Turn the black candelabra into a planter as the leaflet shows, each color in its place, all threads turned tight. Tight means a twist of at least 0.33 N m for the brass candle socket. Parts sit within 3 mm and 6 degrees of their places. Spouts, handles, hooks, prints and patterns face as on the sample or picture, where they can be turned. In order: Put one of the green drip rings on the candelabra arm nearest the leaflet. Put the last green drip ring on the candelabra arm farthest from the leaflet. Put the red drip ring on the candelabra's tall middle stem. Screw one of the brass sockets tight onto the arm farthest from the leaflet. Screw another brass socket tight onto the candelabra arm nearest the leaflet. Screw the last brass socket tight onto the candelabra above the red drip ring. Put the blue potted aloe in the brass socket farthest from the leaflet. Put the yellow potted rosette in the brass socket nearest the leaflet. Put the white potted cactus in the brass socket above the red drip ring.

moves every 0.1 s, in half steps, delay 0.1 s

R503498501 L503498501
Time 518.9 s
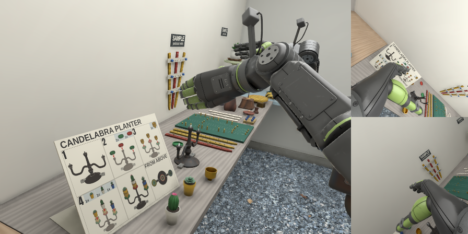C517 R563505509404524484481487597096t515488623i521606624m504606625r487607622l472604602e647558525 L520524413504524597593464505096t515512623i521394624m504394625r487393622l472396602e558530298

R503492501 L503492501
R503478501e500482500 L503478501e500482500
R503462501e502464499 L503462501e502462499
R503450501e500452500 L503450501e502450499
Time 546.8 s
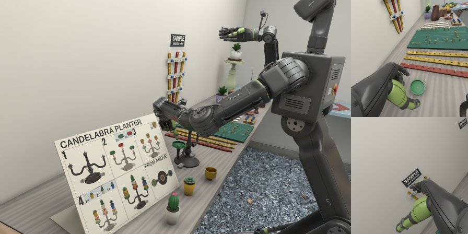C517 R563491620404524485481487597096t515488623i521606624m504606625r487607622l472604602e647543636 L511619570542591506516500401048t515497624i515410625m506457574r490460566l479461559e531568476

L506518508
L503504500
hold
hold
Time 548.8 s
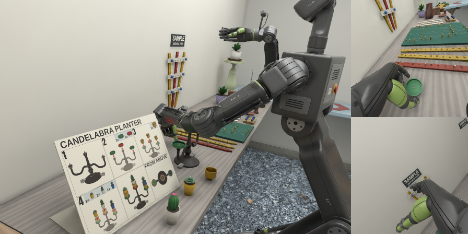C517 R564491620404524484481487597096t515488623i521606624m504606625r487607622l472604602e648543635 L513625572541591505511500401042t515493624i515414625m506456574r490460566l479461560e533571482

L506506498
L508508497
L507506500
L506506501
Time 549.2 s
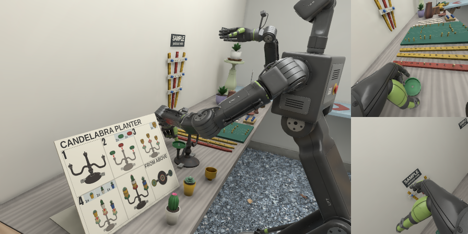C517 R564491620404524484481487597096t515488623i521606624m504606625r487607622l472604602e648543635 L514627572541591504510500401044t515494624i515413625m506457575r490460566l478461560e534572482

L504506499
L503508498
L502508499
L502508499
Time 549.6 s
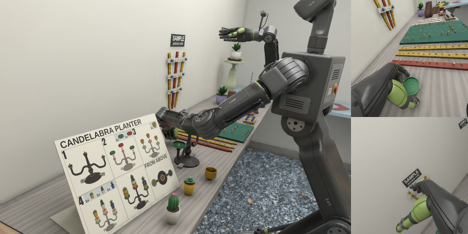C517 R564491620404524484481487597096t515488623i521606624m504606625r487607622l472604602e648543635 L515629572541591505511500401044t515494624i515413625m506457575r490460566l478461560e534572482

L502498499
Lt500499500
Lt500499500
hold
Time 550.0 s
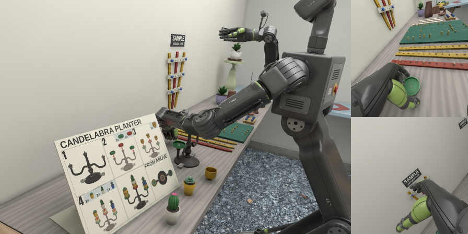C517 R564491620404524484481487597096t515488623i521606624m504606625r487607622l472604602e648543635 L515629572541591504510500401044t515494624i515413625m506457575r490460566l478461560e535572483

hold
hold
Lt500495500i500506500
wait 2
Lt500496500i500505500
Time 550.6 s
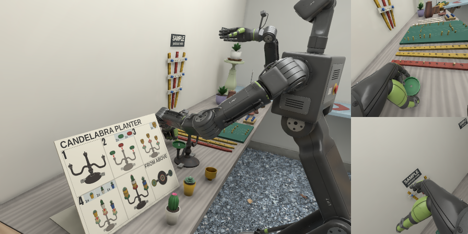C517 R564491620404524484481487597096t515488623i521606624m504606625r487607622l472604602e648543635 L514629572541591505510500401038t515491624i515417625m506457575r490460566l478461560e535573483

Lt500496500i500505500
Li500505500
L502498499498502501500t500496500i500505500
Lt500497500i500503500
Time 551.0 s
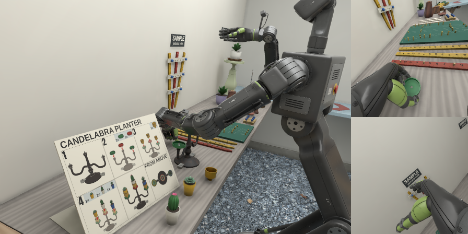C517 R564491620404524484481487597096t515488623i521606624m504606625r487607622l472604602e648543635 L514629572541591504510500401034t516488624i515420625m506457575r490460566l478461560e535572483

Lt500492499i500508499m500500497r500500498l501499498
Lt501486498i501514498r500500497
Lm500500497l501500497
Lt501485499i501516498m500500497r500500497l501500497
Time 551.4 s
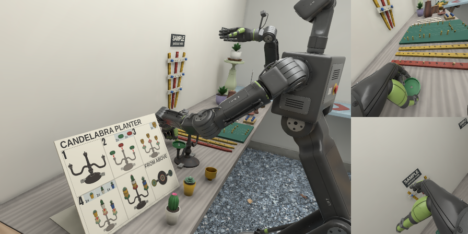C517 R564491620404524484481487597096t515488623i521606624m504606625r487607622l472604602e648543635 L514629572541591504510500400032t515486624i515421625m506457572r490460564l479460558e534572483

Lm500500497r500500497
Lm500500497r500500497l500500498
Lm500500497r500500497l500500498
L503494498500498500500
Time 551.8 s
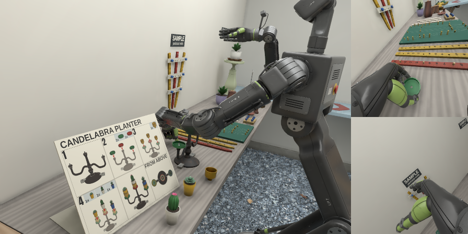C517 R564491620404524484481487597096t515488623i521606624m504606625r487607622l472604602e648543635 L514629572541591504510500400031t515486625i515422625m506457568r490460561l479460555e534572483

L502474496500496500500t501485498m500500497r500499497l500499498
L504450495501492502500
L507424485501480502500m500500497r500499498l500499498
L511412475500470500500
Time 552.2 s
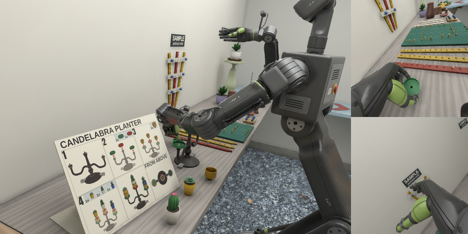C517 R563491620404524484481487597096t515488623i521606624m504606625r487607622l472604602e647543635 L515622571540591506515500401031t515486625i515422625m506457565r490459558l479460553e534571480

L517412465500464500500t500485498m500499498r499499498l500499498
L520420460500462500500
L522426456499462498500
L524430455499462498500
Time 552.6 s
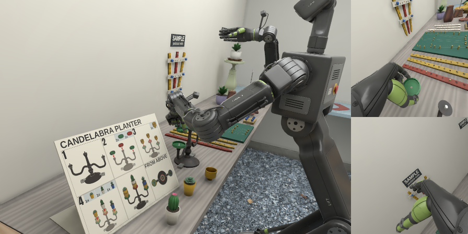C517 R564491620404524484481487597096t515488623i521606624m504606625r487607622l472604602e648543636 L518604564537591517540501409032t515486625i515422625m506456563r490458556l478458551e532567462

L526434451500462500500
L527438445500462500500
L532448435502462499500
L534462431502466499500
